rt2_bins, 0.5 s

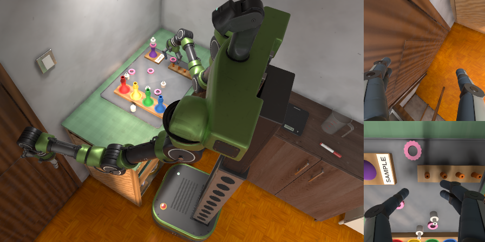R 457 -588 90, 0 1 -100, -100 3 0, 63, tips 0 -40 145, 12 39 147, -12 39 147. L 707 354 145, 47 10 -88, -86 -18 -48, 126, tips 0 75 145, 12 -74 147, -12 -74 147. Base. Camera 4 596 1325, 14 -53 -84, -92 -39 9

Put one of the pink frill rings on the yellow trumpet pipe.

0 140 78 100 128 128 91 127 128 128 128 128 128 128 128 128 128 128 128 128 128 128 128 0 128 128 128 128 128 128 128 128 128 128 128 128
